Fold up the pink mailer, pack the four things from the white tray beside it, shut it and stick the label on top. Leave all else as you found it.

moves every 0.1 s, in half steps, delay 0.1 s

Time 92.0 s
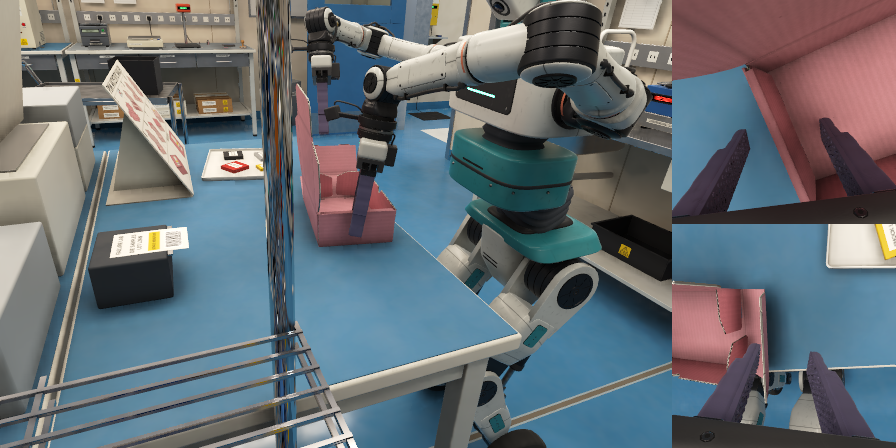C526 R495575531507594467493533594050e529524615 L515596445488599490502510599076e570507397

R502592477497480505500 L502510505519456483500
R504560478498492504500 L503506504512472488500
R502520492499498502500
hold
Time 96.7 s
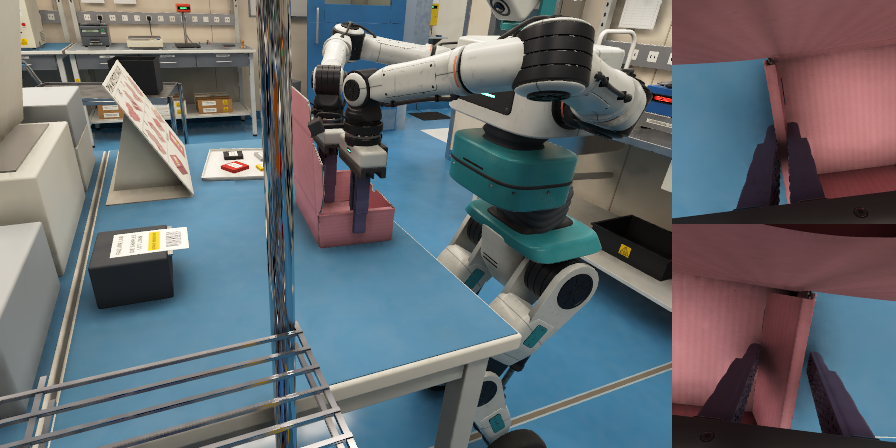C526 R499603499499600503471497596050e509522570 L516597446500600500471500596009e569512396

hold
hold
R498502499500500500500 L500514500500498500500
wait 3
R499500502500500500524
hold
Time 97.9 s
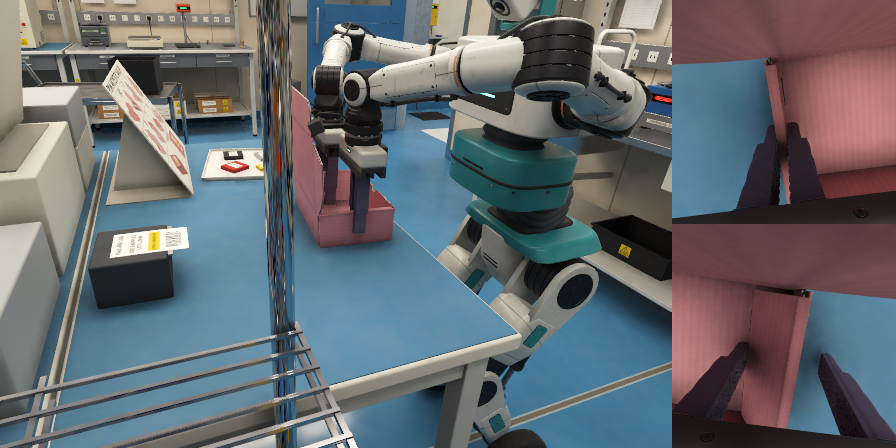C526 R498603500499600503471497596075e509522571 L515597446500600500471500596009e569512396

hold
R495498511498494499500
R492494523496484500500
R490486522496460514500
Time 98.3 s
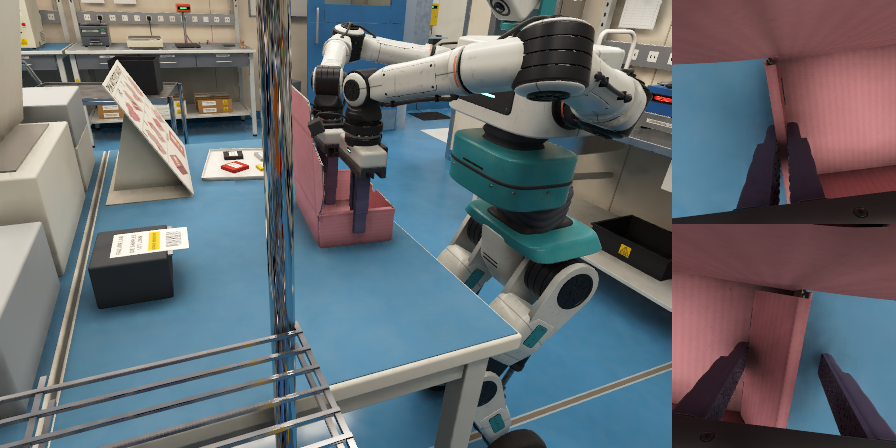C526 R498603500499600502469498595075e509522572 L515597446500600500471500596009e569512396

R487474509500434533500
R491462496510422549500
R497456488517418557500
R499458479526416557500e507448466
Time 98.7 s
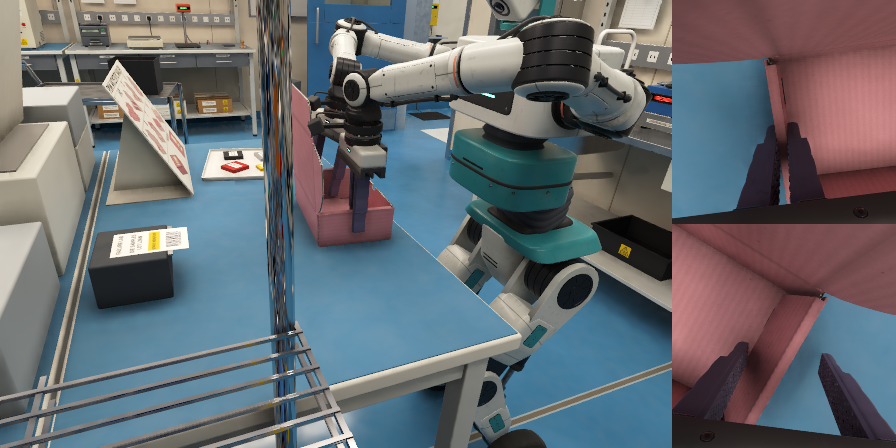C526 R496597502477597498434486573075e511518577 L515597447499600501471499596009e569512396

R497466474533418551500e508448455
R495478478538424538500
R493492486543432522500
R494504499532458511500
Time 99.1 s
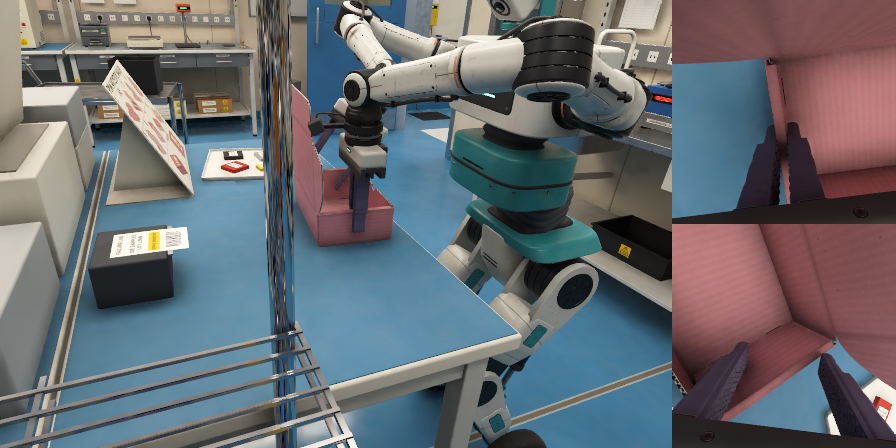C526 R496590497445583493417447517075e512508569 L515597447499600501471499596009e569512396

R495512511514484504500
R494522517
R493532519
R493536519
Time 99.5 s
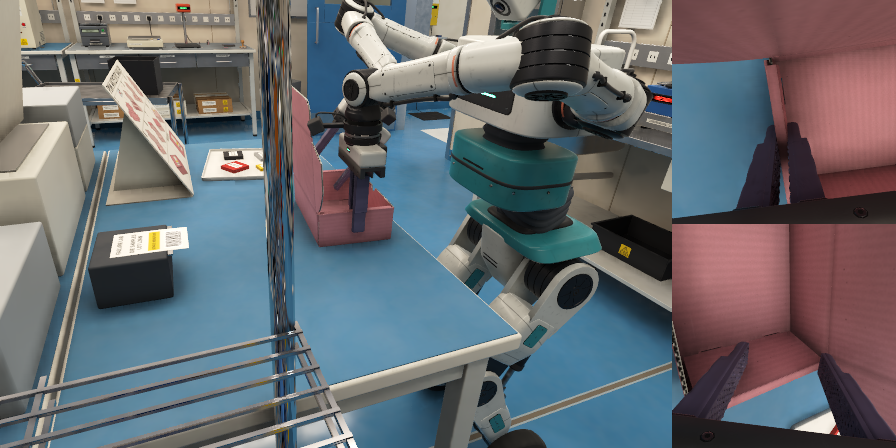C526 R496590495442581491419441494074e513507567 L515597447500600500471499596009e568512397

R493534519
R492530523
R491526524
hold
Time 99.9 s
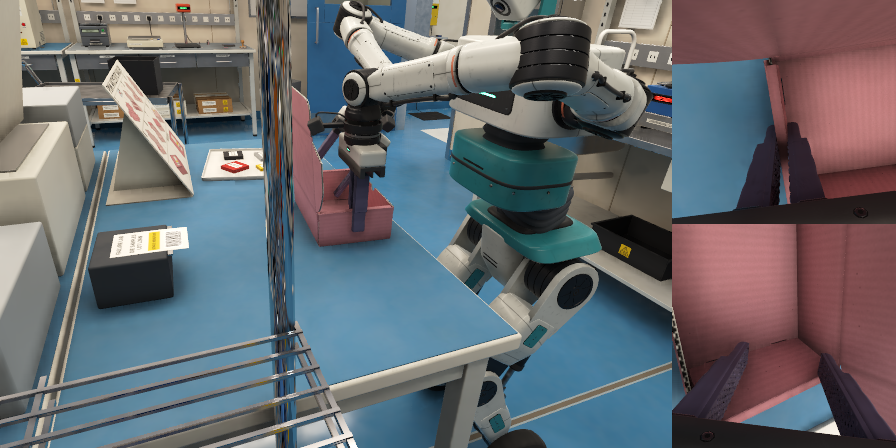C526 R496594494442581489419442495074e512510567 L515597448500600501471499596009e568512397

hold
hold
R496506509
R500496496
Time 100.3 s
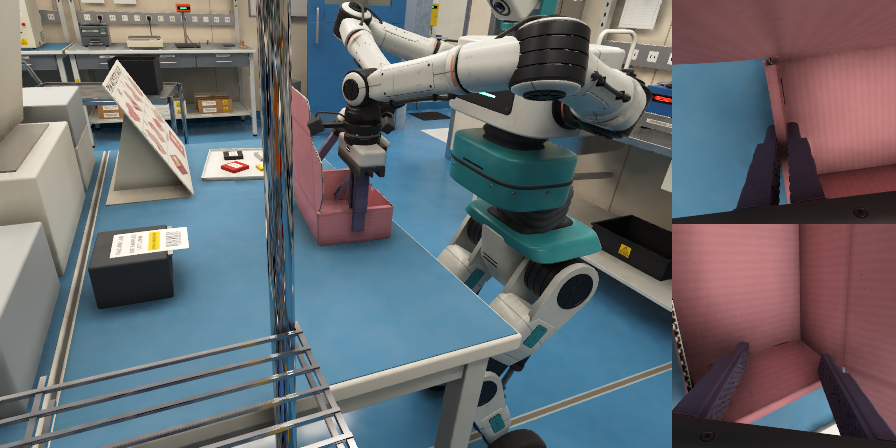C526 R496595494443581489419442495074e512510567 L515597448500600501471499596009e568512397

R500480496
R498468504503506499500
R498478514483528494500
R497496525467554487500
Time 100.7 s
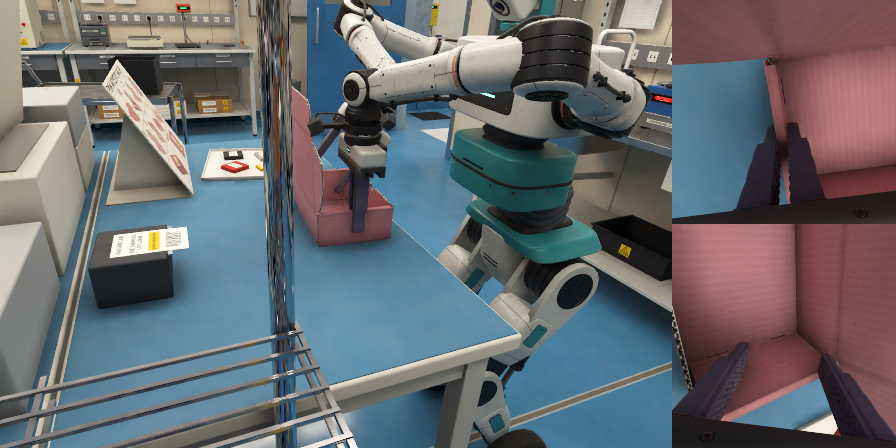C526 R496591494442582494419442495074e513507565 L515597447499600501470499596009e568512397

R499516530463570471500
R501530527467578458500
R506542516476586451500
R509546504485590451500
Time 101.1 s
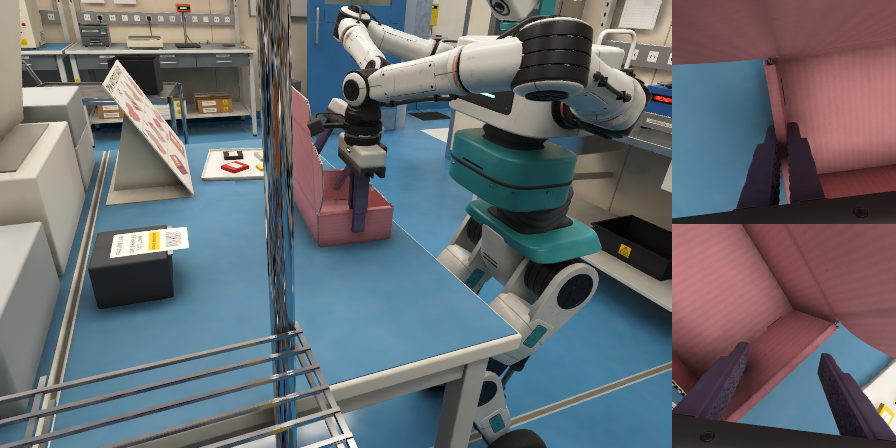C526 R496592500458590496421465549074e512513574 L515597447500600501470499595009e568512397

R510546498492590452500e489536477
R509542495493584455500
R505526494496552471500
hold
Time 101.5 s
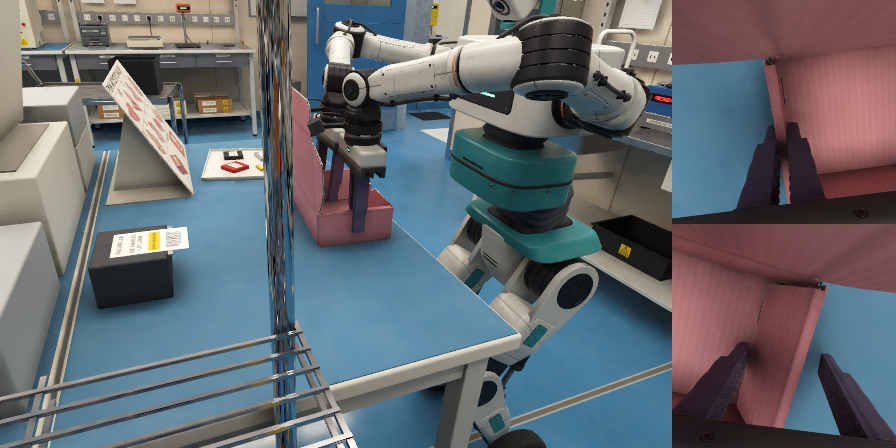C526 R498602500495600504464494593074e509522571 L515597447500600501470499595009e568512397

hold
hold
R497500501500500500460
R497500501500500500460
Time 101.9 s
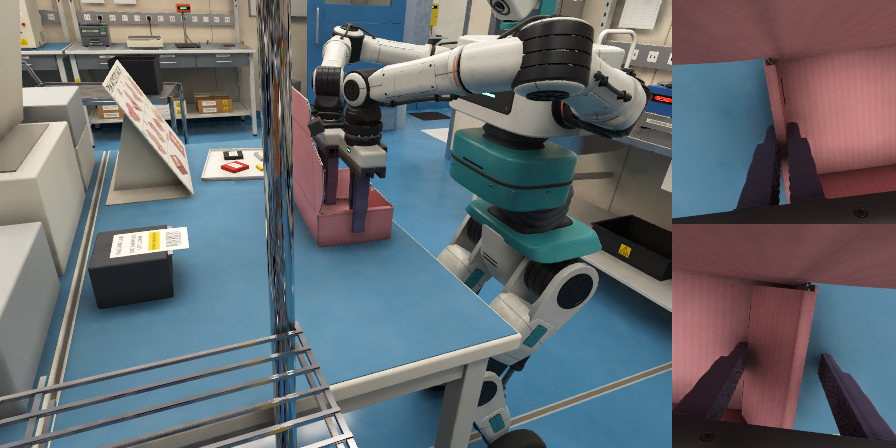C526 R499603500499600504471496596075e509523571 L515597447499600501470499595009e569512396

R498500499500500500460
R498500499502500501460
R499500502502500501460
R498500504500500500472
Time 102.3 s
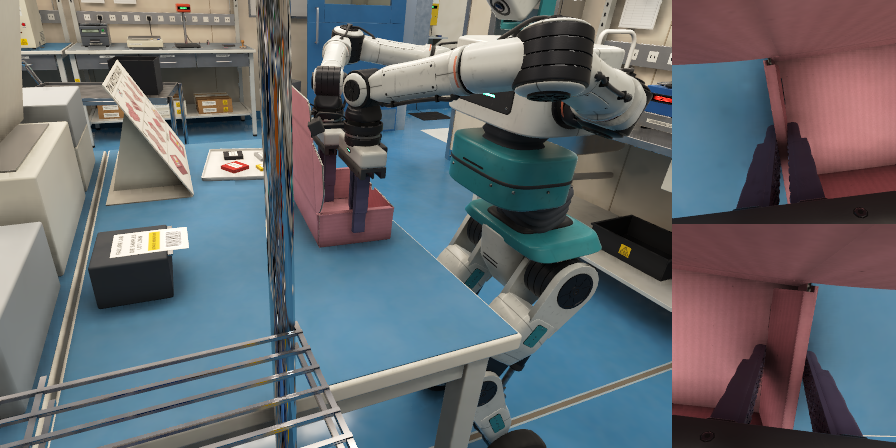C526 R499603499500600504471496596035e509523570 L515597447499600501470498595009e569512396

hold
hold
hold
R499502497502500501497
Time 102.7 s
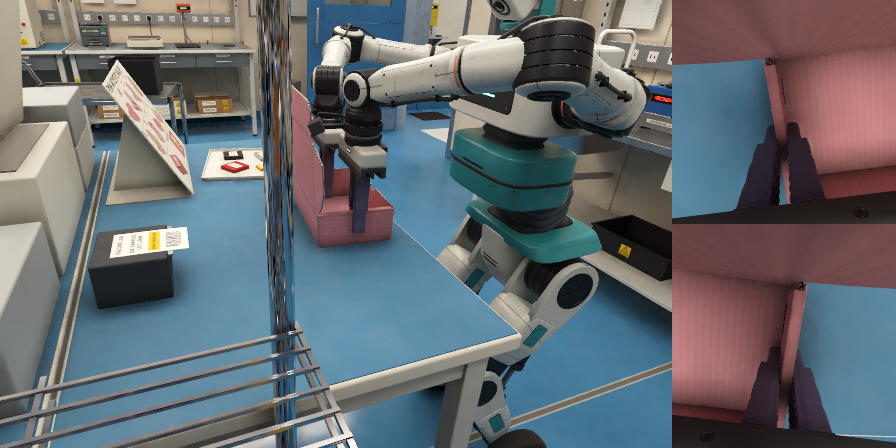C526 R499603500500600503471497596008e509523572 L515597446499600501470499596009e569512396

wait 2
R499502497502500501540
R499502497502500501540
R501502498502500501540
R501502498504500502540
R499500497504500502540
R498500499502502501540
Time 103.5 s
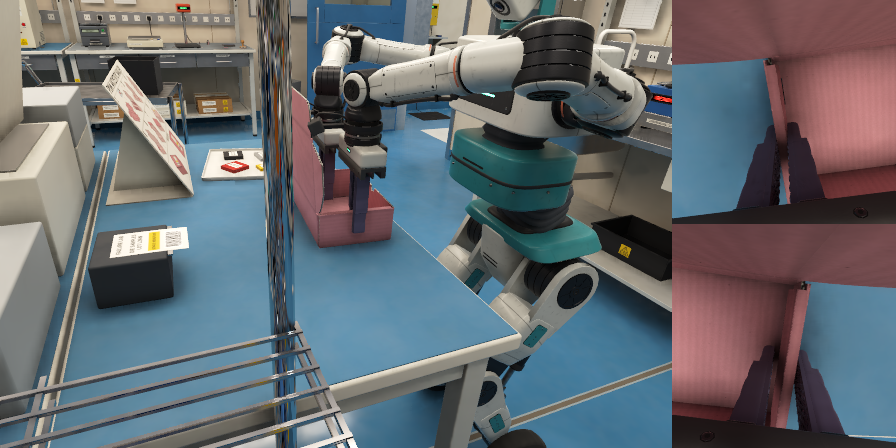C526 R499603500500600503471497596032e509523571 L515597446500600500470499595009e569512396

R497500501500502500526
R500502500500500500500
hold
hold
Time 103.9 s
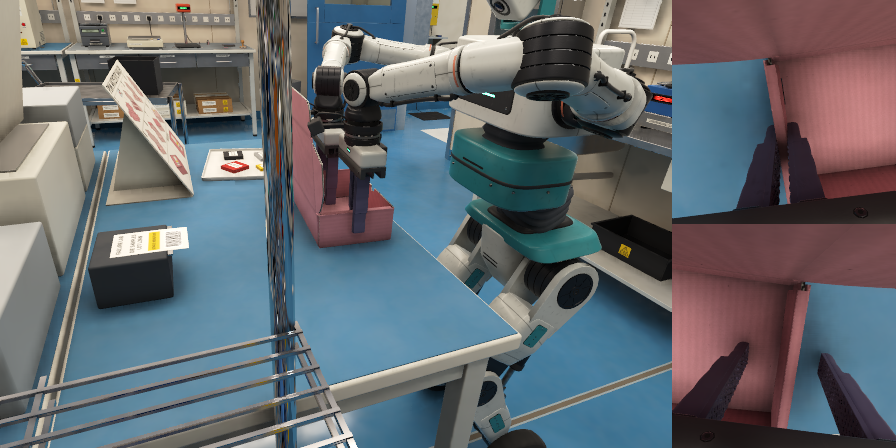C526 R499603500499600504471496596074e509523571 L515597446500600500470500595009e569512396

R494500508498496499500
R489498524493488497500
R486490524492468507500
R486480511498442528500
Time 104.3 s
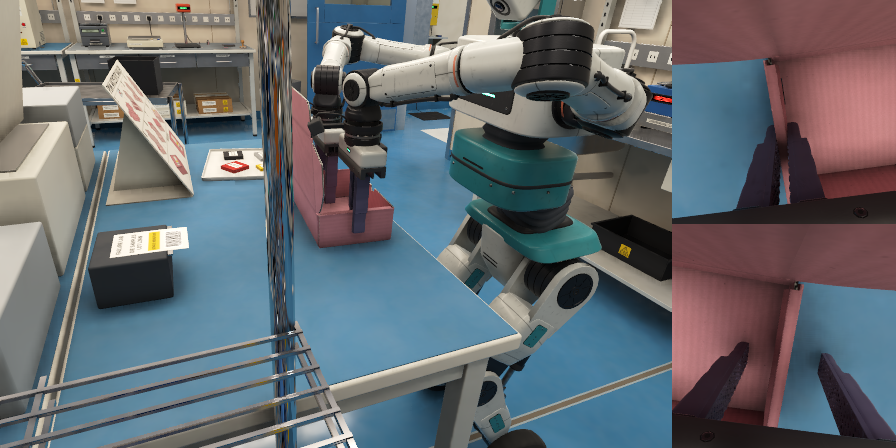C526 R498603502500600501467499594074e509524575 L515597446500600500470500595009e569512396

R491466496507424545500
R496458485514422555500e508452493
R499458479519424558500
R497464479526426552500
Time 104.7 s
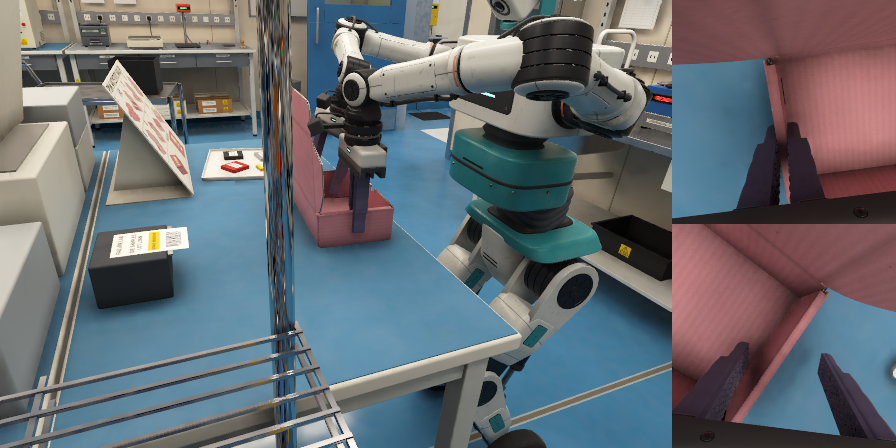C526 R496596503469595497427478565074e511517578 L515597446500600500470500595009e569512396

R494476480531430541500
R494488484536438526500
R495498491531456514500
R495504502515482505500
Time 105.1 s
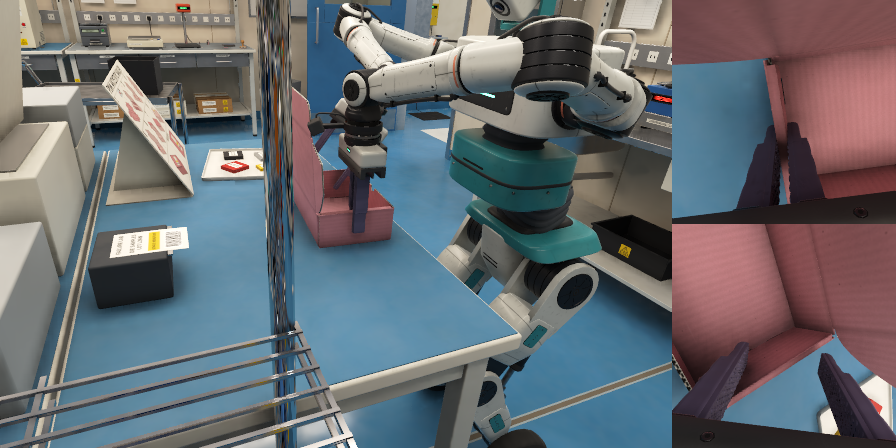C526 R495590498443582494418444512075e512510570 L515597446500600500470500595009e569512396

R494506508
R493506510
hold
hold
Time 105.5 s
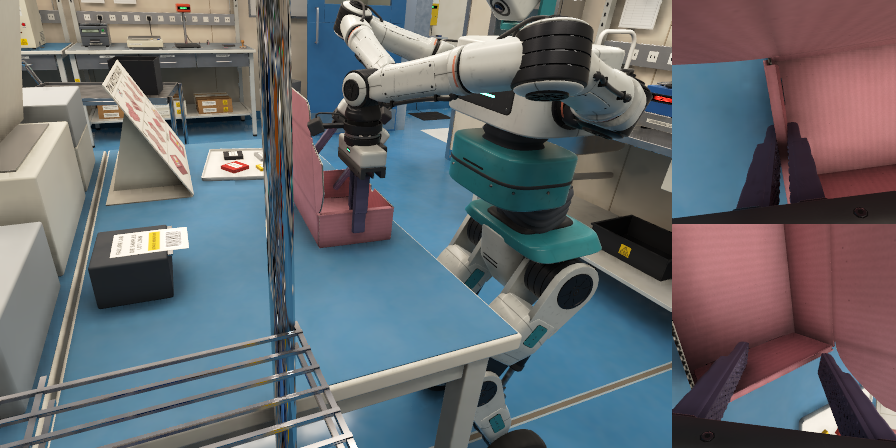C526 R495590498442581493419442502075e512509569 L515597447500600500470500595009e568512397

R493508514
R494510517
R493518519504502500500
R494528517
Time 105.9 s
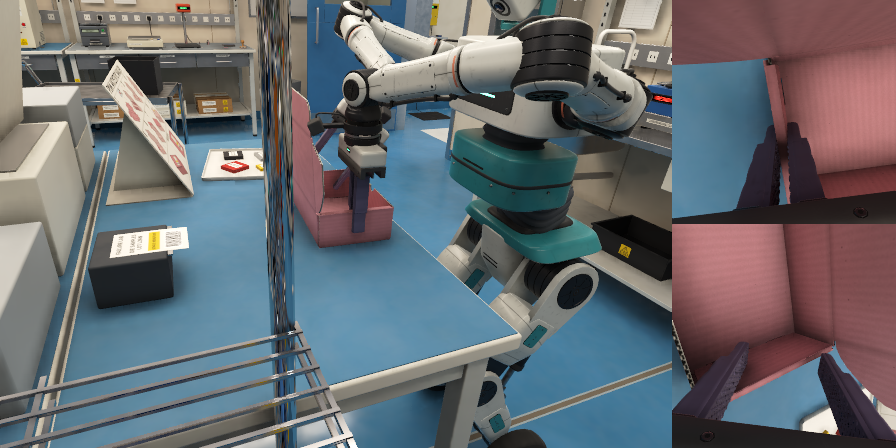C526 R495590498442581492419442502074e512509570 L515597447500600500470500595009e568512397

R494534517
R494534517
R494532517
R494534517
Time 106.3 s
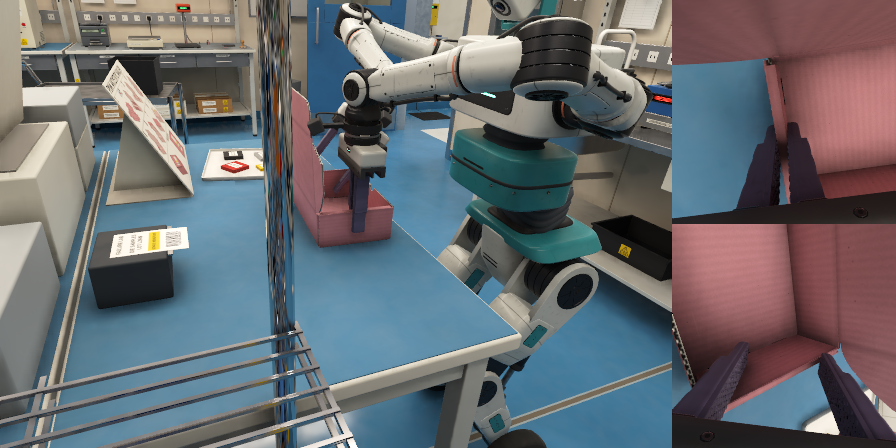C526 R495592498441580491419441502075e512511570 L515597447500600500470500595009e568512397

hold
hold
R493514519520502496500
R492500521531502499500
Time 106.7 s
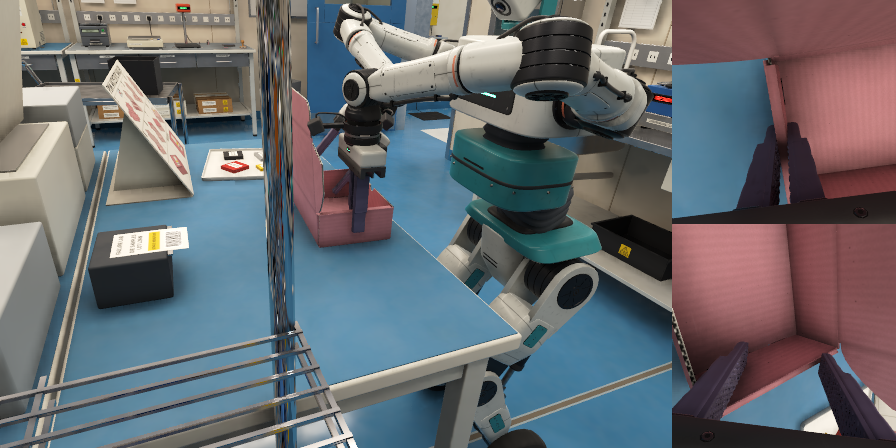C526 R495593498439579491421439502076e512511569 L515597447500600500470500595009e568512397

R495506520526502497500
R498520519
R498532519511500494500
R498534519
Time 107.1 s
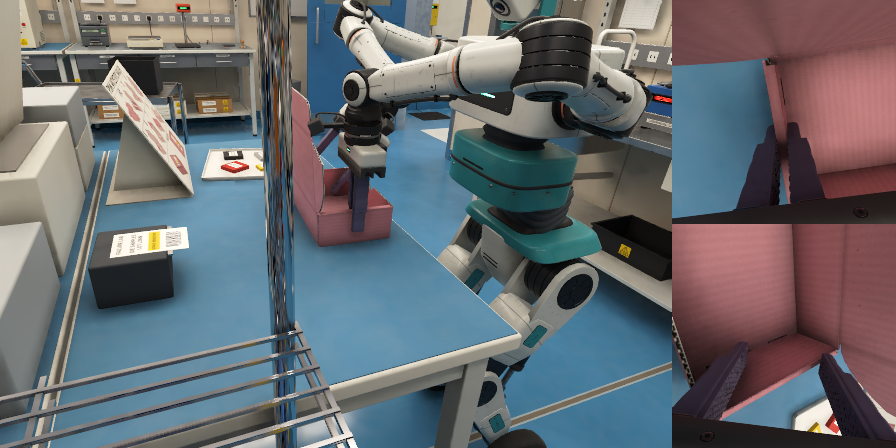C526 R494592498438578500422438496076e512509563 L515597448499600501469499595009e568512397

R500532520
hold
hold
hold
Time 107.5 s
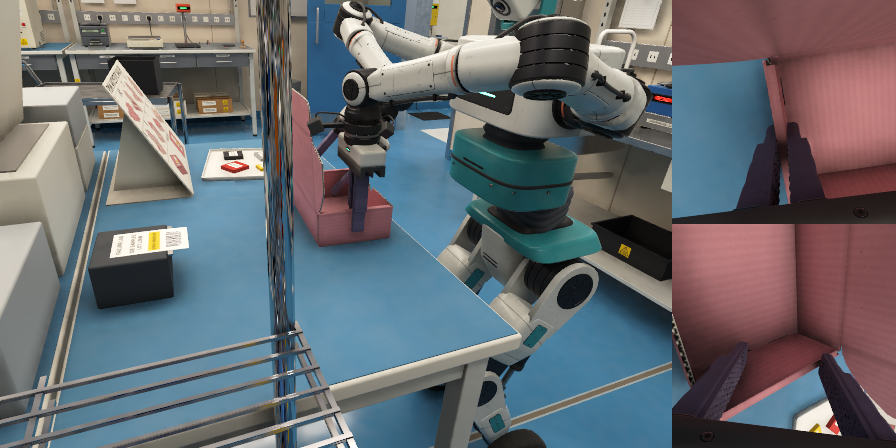C526 R494593498437578500422437495076e512510562 L515597448499600500469499595009e568512397

R500508500504500495485 L504508486498504499540
R503482484501500498500 L504504486498504499540
R504434486 L503502488500502500540
R505394504499500497500 L504502495500502500540
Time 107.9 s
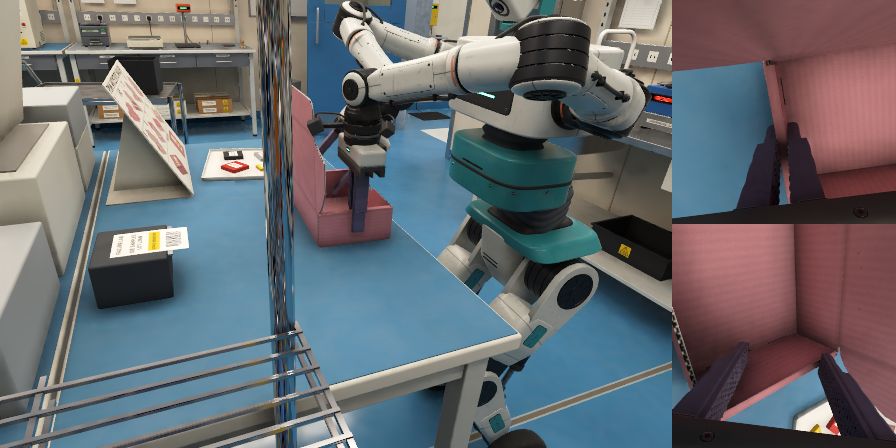C526 R494592497437578500422437495074e512509561 L515597447500600500470500595009e569512397

R502396538495508496500 L502502501500502500540
R493422567494516490500 L499494502500500500524
R465468583484530482500 L498452499
R439508588477544474500e512532605 L501408498
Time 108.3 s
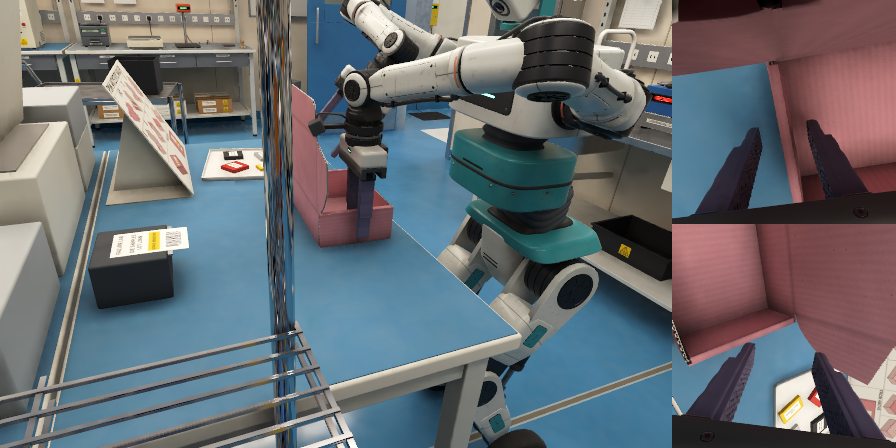C526 R494570504440580501420440502061e517499575 L516597446500600500471500596049e569512396

R424526590476550471500e514542593 L510388494
R423530588475550473500e515546580 L520390481504502500500
R423530588475550473500e517544568 L525410448513502501500
R424528586475550473500 L525434414520500505500
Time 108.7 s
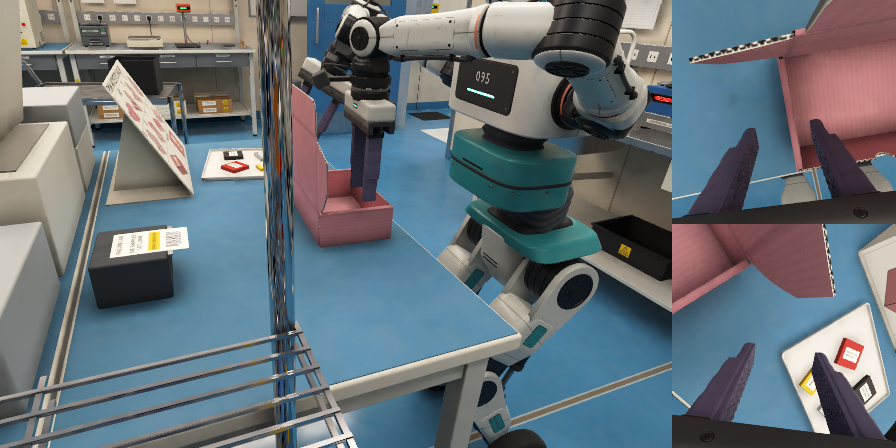C526 R479574524459591502417462541061e521508596 L518574444499600502471498596056e576503394

R423528583475550473500 L523450398522500506500
R427526581476548476500 L523456396522500506500e580524447
R436522571479542479500 L518464409520500505500e566520463
R449516556483532483500 L516472428514502504500
